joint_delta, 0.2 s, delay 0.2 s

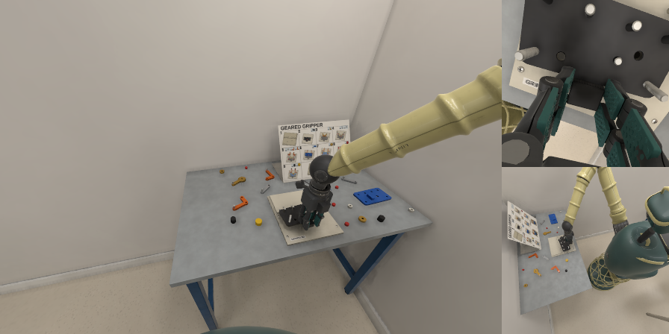R joints 149 29 21 132 122 42 35, 546 -198 62, 0 1 -100, 36 -93 -1, 36. Torso joints 560. Base. Camera 138 2 576, 82 3 -57, 4 -100 0

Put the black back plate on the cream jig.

R518501468514496486551464 B500500500
